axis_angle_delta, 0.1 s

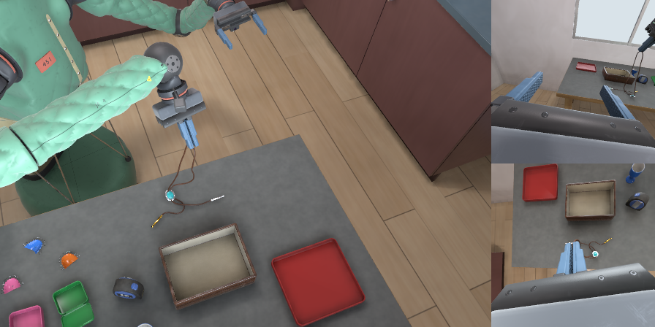R 719 -248 280, 42 -31 -85, -63 -78 -2, 3. L 720 208 236, 73 -68 -7, -69 -72 -12, 110. Camera 977 -817 1164, -11 53 -84, 95 30 7

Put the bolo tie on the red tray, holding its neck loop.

right position: 0.7 -0.2 5.0; rotation: -0.11 -0.26 0.96 6.2; gripper: 0.5
left position: 0.0 0.0 0.0
